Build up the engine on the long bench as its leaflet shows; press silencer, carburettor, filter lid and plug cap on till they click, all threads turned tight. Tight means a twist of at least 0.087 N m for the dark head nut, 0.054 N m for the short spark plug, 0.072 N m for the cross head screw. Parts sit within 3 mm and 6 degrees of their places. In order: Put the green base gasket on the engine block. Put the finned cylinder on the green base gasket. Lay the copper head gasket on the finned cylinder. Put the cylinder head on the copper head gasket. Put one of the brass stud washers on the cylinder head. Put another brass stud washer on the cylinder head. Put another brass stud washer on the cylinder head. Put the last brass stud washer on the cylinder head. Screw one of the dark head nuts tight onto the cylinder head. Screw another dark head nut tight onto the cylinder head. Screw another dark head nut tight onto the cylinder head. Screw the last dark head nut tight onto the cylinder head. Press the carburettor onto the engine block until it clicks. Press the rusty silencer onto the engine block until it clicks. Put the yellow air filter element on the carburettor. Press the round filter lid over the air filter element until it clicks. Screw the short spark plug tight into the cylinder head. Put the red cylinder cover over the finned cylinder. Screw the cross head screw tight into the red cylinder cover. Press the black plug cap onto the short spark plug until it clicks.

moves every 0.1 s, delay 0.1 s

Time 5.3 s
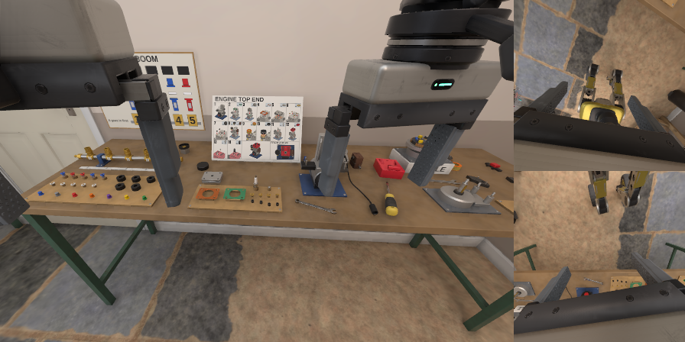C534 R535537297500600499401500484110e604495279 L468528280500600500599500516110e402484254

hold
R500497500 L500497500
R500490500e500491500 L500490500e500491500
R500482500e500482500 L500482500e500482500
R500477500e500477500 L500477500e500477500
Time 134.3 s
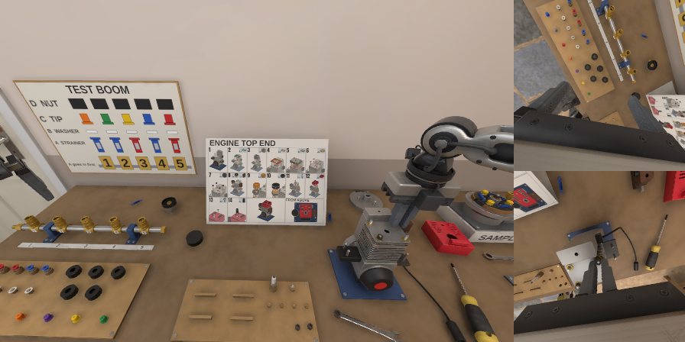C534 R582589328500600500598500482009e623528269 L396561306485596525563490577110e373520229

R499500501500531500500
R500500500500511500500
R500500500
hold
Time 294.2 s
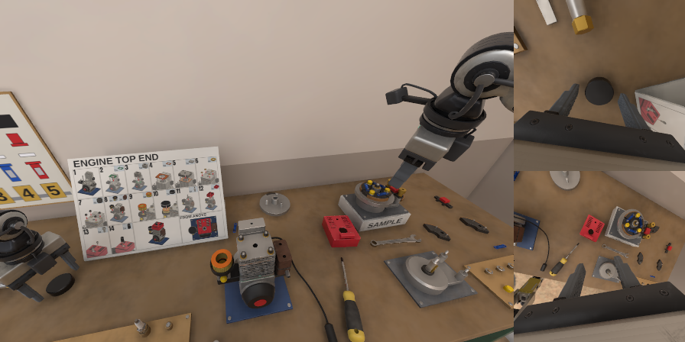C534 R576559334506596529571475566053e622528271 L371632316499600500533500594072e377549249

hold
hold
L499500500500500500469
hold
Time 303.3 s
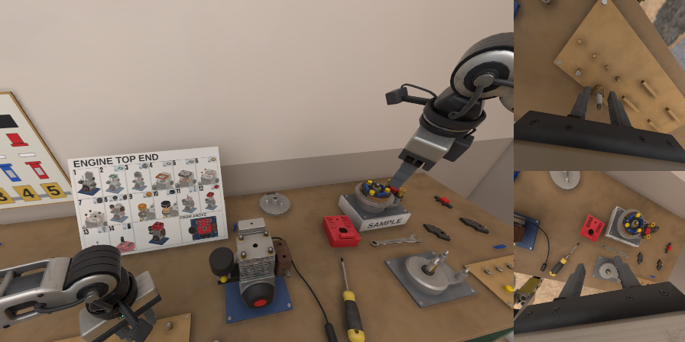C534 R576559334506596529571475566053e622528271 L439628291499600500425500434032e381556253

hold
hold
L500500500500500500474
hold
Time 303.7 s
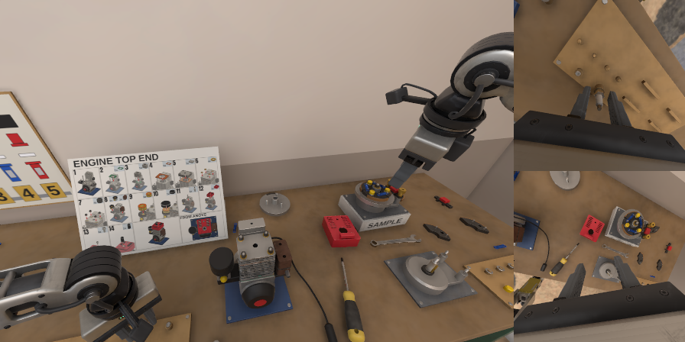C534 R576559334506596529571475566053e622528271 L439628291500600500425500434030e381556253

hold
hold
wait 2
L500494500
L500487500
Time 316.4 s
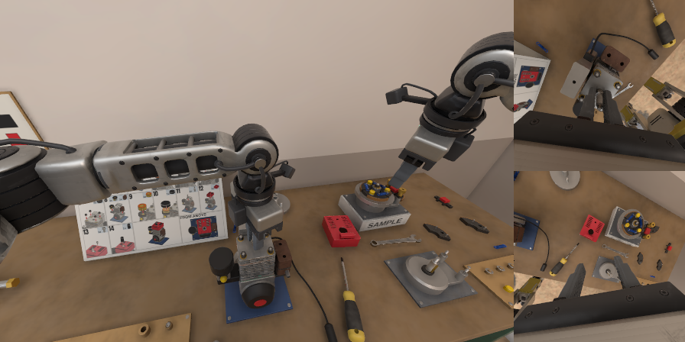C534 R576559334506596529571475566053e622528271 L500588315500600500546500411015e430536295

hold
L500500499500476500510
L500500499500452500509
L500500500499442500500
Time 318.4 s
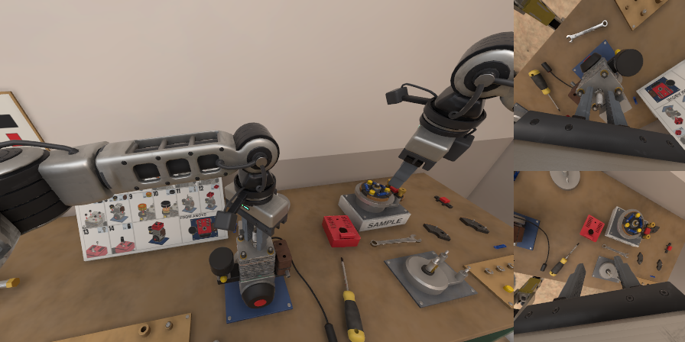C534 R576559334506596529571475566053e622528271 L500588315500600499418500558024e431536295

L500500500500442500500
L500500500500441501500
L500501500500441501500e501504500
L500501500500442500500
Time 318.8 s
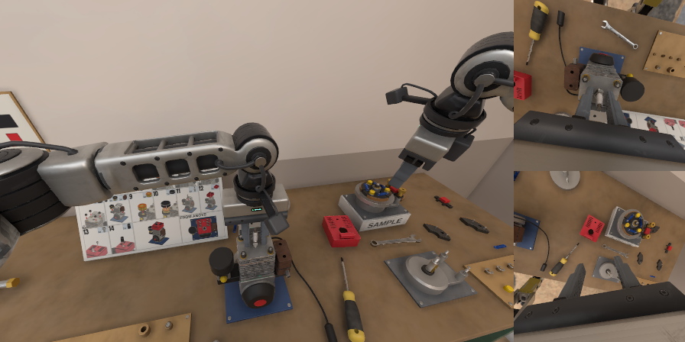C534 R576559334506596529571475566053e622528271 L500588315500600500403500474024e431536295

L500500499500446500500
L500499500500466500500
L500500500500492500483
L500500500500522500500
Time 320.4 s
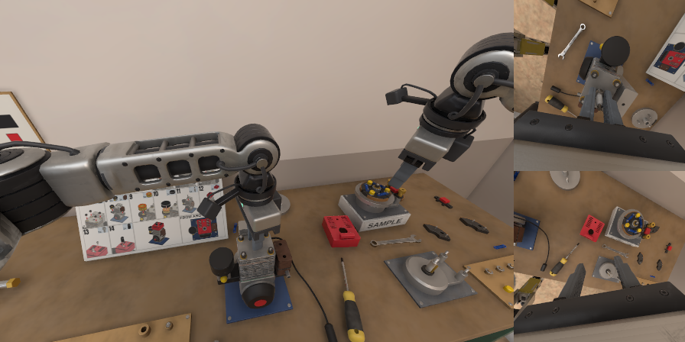C534 R576559334506596529571475566053e622528271 L500588315499600500474500597015e431536295

L501500500500558500500
L501500500499558500500
L501500500499559500500
L501500499500559499500
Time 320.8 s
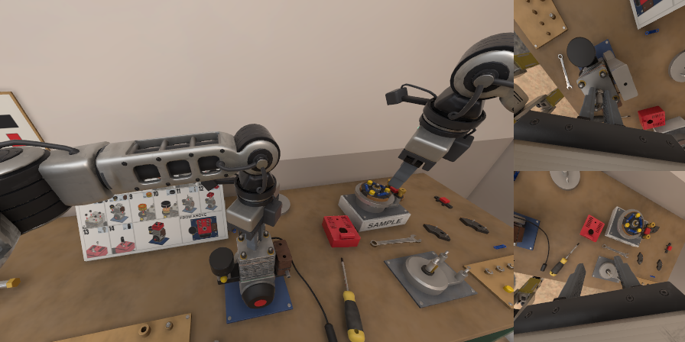C534 R576559334506596529570475566053e622528271 L500588315499600500558500582015e431536295

L501500499500558499500
L501500499500558500500
L501500499500559500500
L501500499499559500500
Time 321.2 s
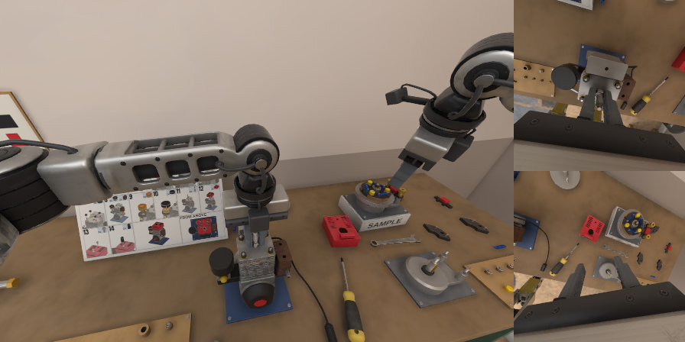C534 R576560334506596529570475566053e622528271 L500588315500600501600500508015e431536295

L500500499499558500500
L500500499500558500500
L500500499500555500500
L500500499500535500500
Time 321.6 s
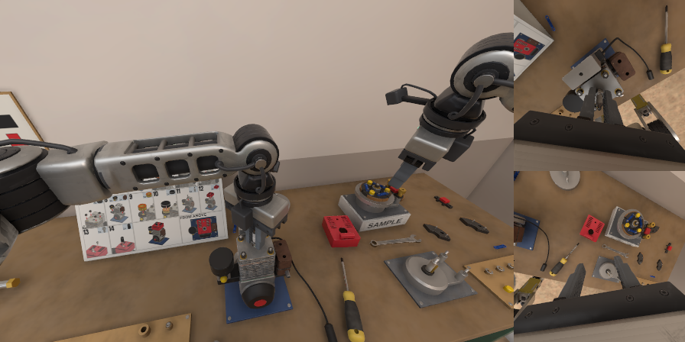C534 R576560334506596529571475566053e622528271 L500588315500600500570500429015e430536295

hold
hold
hold
L500500499499476500510
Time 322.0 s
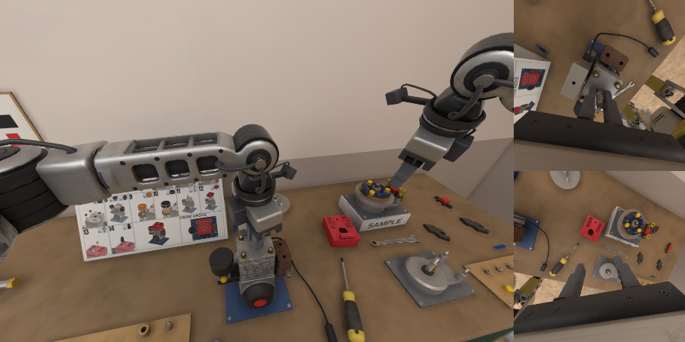C534 R576560334506596529571475566053e622528271 L500588315500600500545500411015e430536295

L500500499499451500509
L500500500500442500500
L500500501500442500500
L500500501500441500500
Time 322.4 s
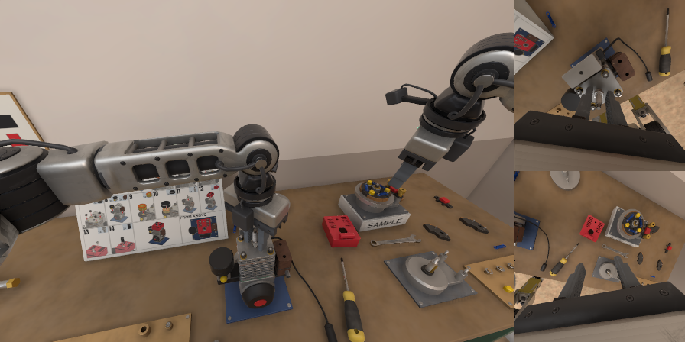C534 R576559334506596529571475566053e622528271 L500588315500600500586500449024e430536295

L500500500500441501500
L500500500500441501500
L500500500500442500500
L500500500500442500500
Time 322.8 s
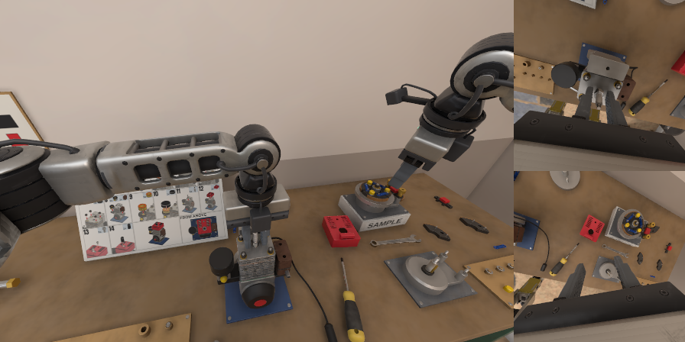C534 R576560334506596529571475566053e622528271 L500588315499600500594501534024e431536295

L500500500500441500500
L500500500500441500500
L500500500501442500500
L500500500501442500500
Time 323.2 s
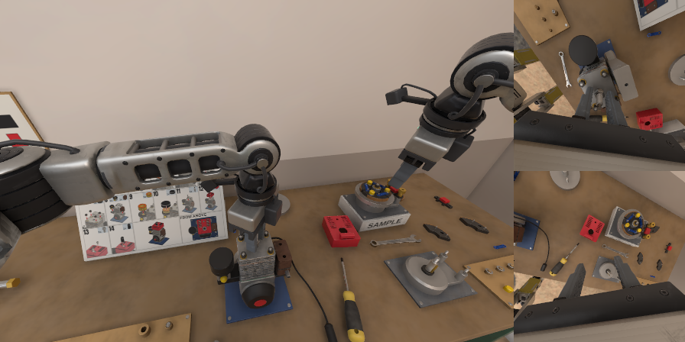C534 R576560334506596529571475566053e622528271 L500588315499600500534501594024e431536295

L500500500500441500500
L500500500500441500500
L500500500500442500500
L500500500500442500500
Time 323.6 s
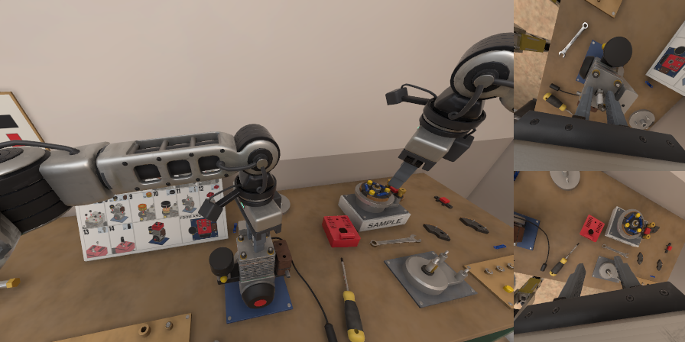C534 R576560334506596529571475566053e622528271 L500588315499600500450500586024e431536295

L500500500500441500500
L500500500500441500500
L500500500500442500500
L499500500500442500500e500504500
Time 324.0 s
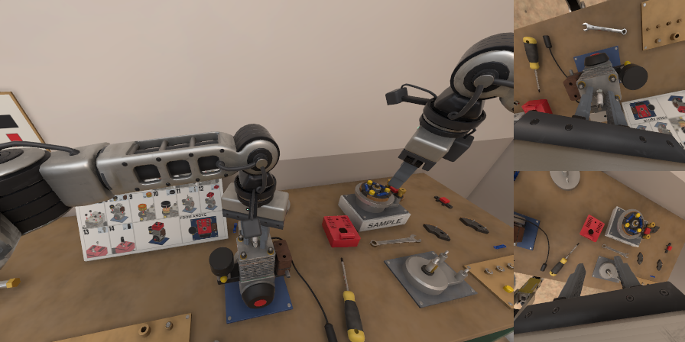C534 R576560334506596529571475566053e622528271 L500588315500600500401500517024e431537295

L499500500500442500500
L500500500500442500500
L500500500500445500500
L500500500500465500500
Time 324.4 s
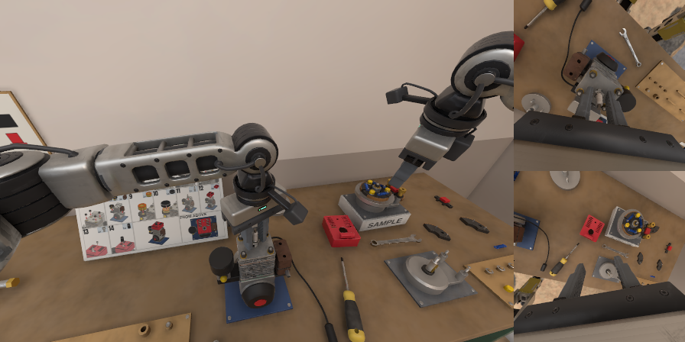C534 R576559334506596529571475566053e622528271 L500588315500600500424500435024e430537295

L500500500500492500483
L500500500500523500500
L500500500500546501500
L500500500500556501500
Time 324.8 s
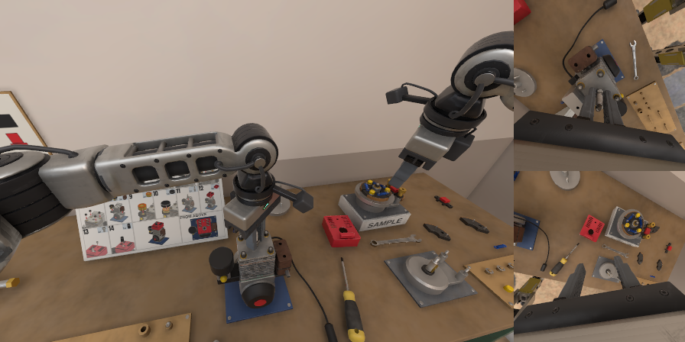C534 R576559334506596529571475566053e622528271 L500588315500600500435500424015e430538295

L500500500500558500500
L500500500500559500500
L500500500500559500500
L500500500499559500500
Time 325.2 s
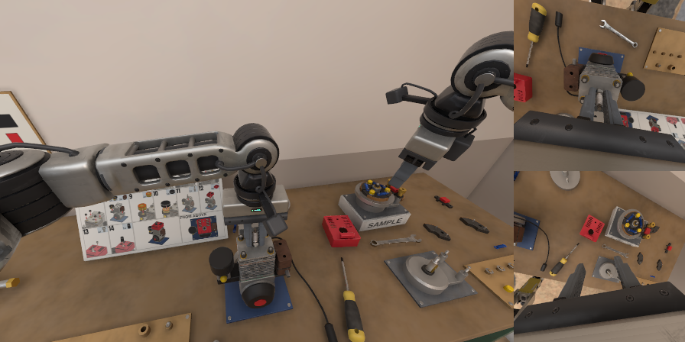C534 R576559334506596529570475566053e622528271 L500588315500600500400500500015e431537295

L500500500500558500500
L500500500500558500500
L500500500500559500500
L500500500500559500500
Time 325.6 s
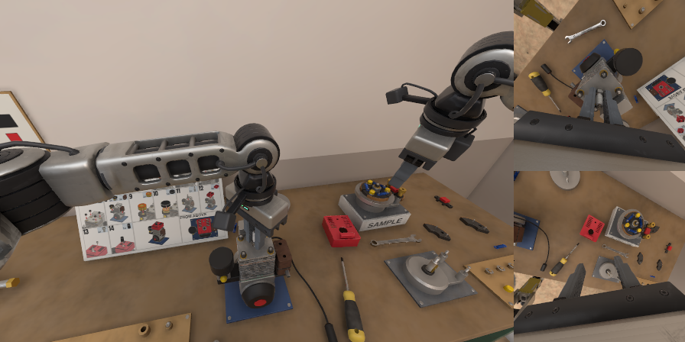C534 R576559334506596529570475566053e622528271 L500588315499600500435500576015e431536295

L500500500500558500500
L500500500500558500500
L500500500499559500500
L501500500499559500500
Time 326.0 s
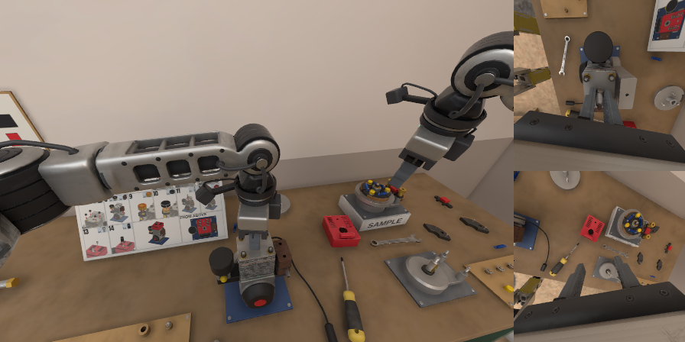C534 R576559334506596529571475566053e622528271 L500588315499600500517500598015e431536295

L501500500500558500500
L500500500500558500500
L500500500500559500500
L500500500500559500500
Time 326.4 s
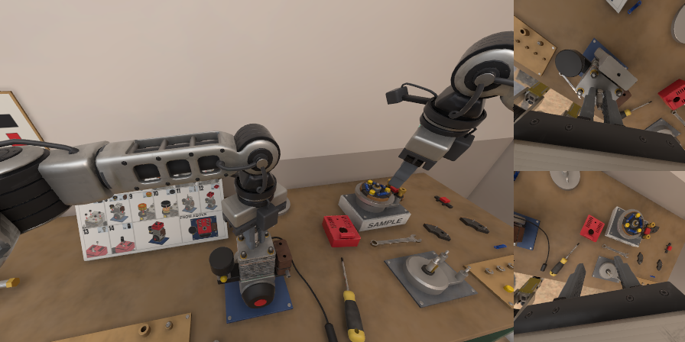C534 R576559334506596529571475566053e622528271 L500588315499600500587500550015e431536295

L500500500500558500500
L500500500500558500500
L500500499500559500500
L500500499500559500500
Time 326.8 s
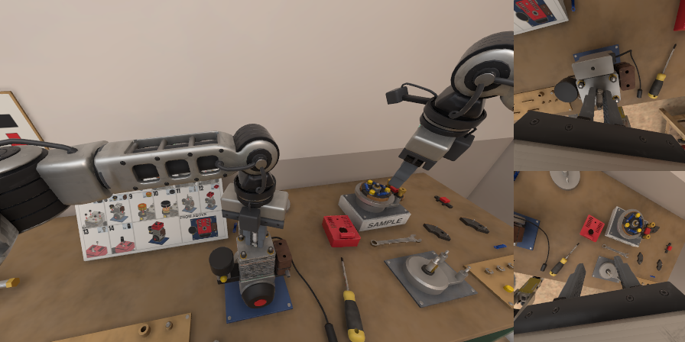C534 R576559334506596529571475566053e622528271 L500588315500600501594500465015e430536295

L500500499499555500500
L500500499499534500500
L500500499500512500500
hold
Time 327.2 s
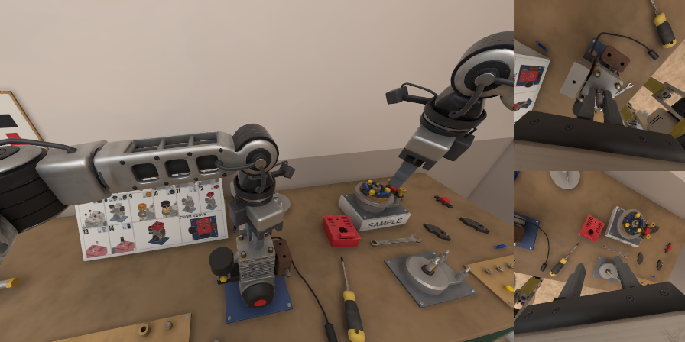C534 R576559334506596529571475566053e622528271 L500588315500600500547500412015e430536295

hold
L500500499500476500510
L500500499500451500509
L500500500500441500500
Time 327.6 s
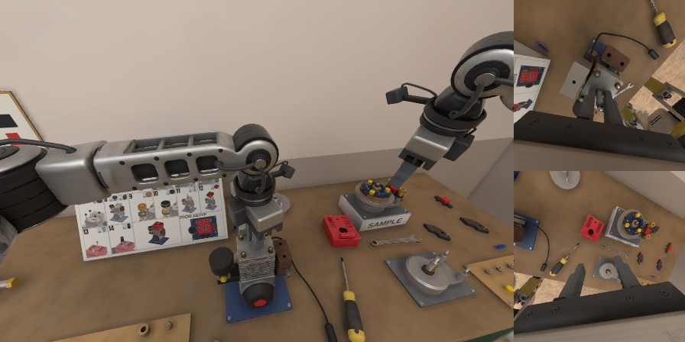C534 R576559334506596529571475566053e622528271 L500588315500600500556500417026e430536295

L500500501499441500500
L500500501500442500500
L500500500500442500500
L501500500500441500500
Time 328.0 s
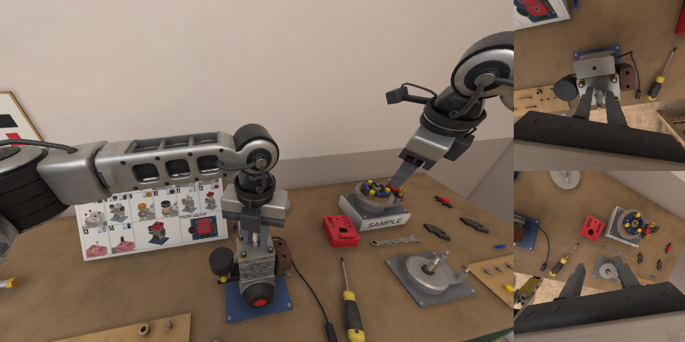C534 R576559334506596529571475566053e622528271 L500588315500600500600500491024e431536295

L500500500500441500500
L500500500500442500500
L500500500500442500500
L500500500500441500500
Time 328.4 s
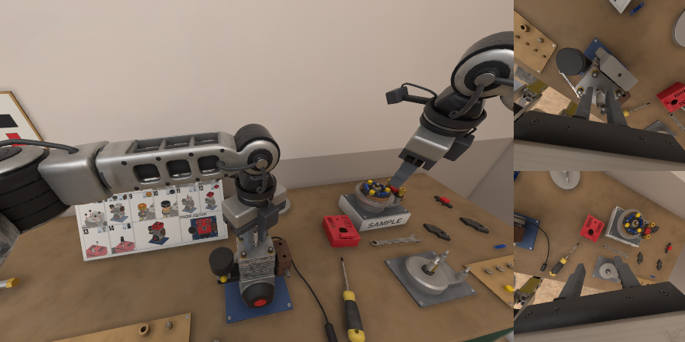C534 R576559334506596529571475566053e622528271 L500588315499600500571500570024e431536295

L500500500500441500500
L500500500500442500500
L500500500500442500500
L500500500500441500500
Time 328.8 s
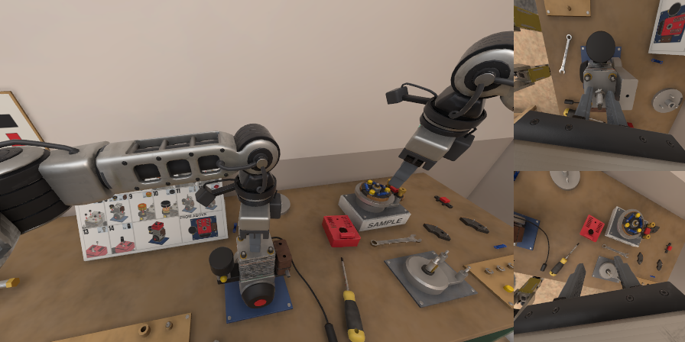C534 R576559334506596529571475566053e622528271 L500588315500600500492500600024e431536295

L500500501500441500500
L500500500500442500500
L500500500500442500500
L500500500500441501500
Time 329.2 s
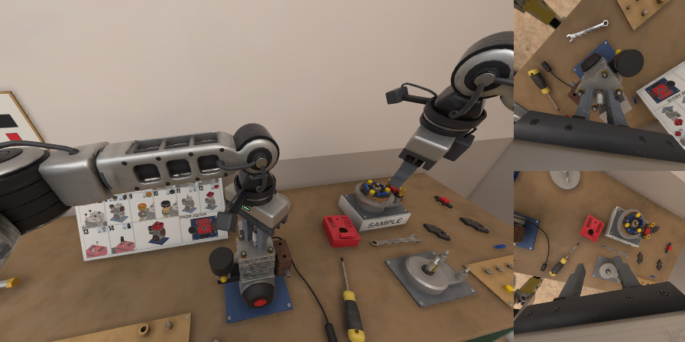C534 R576559334506596529571475566053e622528271 L500588315500600499418500557024e431536295

L500500500500441501500
L500500500500442500500
L500500500500442500500e500504500
L500500500500442500500
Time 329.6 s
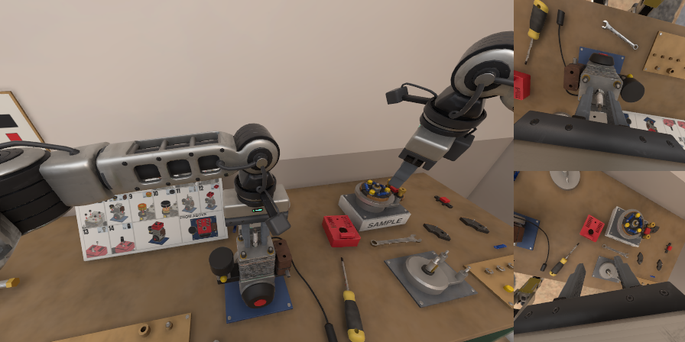C534 R576559334506596529571475566053e622528271 L500588315500600500404500474024e431537295

L500501499500445500500
L499500500500465500500
L499500500500492500483
L500500500500523500500
